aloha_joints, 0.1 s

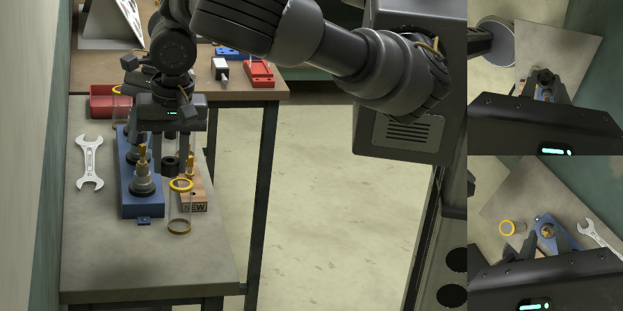R joints 105 -9 -103 82 -52 8 112, 513 171 145, 11 41 -91, 96 -26 0, 34. L joints 127 44 -121 126 -71 19 94, 433 303 177, 0 0 -100, 96 27 0, 29. Torso joints 730. Base. Camera 210 1352 786, 10 -87 -48, -99 -15 7
[2.223, 0.762, -2.117, 2.204, -1.243, 0.329, 1.637, 0.27, 1.832, -0.150, -1.801, 1.437, -0.913, 0.146, 1.950, 0.31, 0.730, 0.000, 0.000, 0.000]

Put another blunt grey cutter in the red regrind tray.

[2.225, 0.758, -2.115, 2.203, -1.244, 0.333, 1.639, 0.00, 1.875, -0.057, -1.768, 1.527, -0.928, 0.131, 2.014, 0.31, 0.729, 0.000, 0.000, 0.000]
